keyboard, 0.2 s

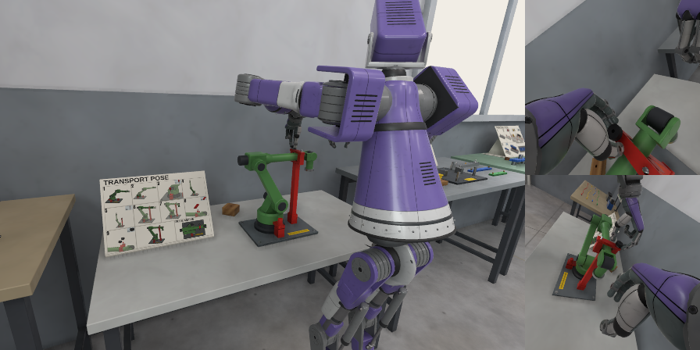R 385 223 1301, 3 100 0, -100 3 -1, 41, tips 15 19 124, 24 75 125, 6 75 126, -10 40 66. L 155 223 1249, 0 100 0, 10 0 -100, 33, tips 15 -23 124, 24 -70 125, 7 -71 125, -10 -40 65. Base. Camera 614, 1 29 96, 100 -4 0

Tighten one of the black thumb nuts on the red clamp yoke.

L> w1 q24 x1
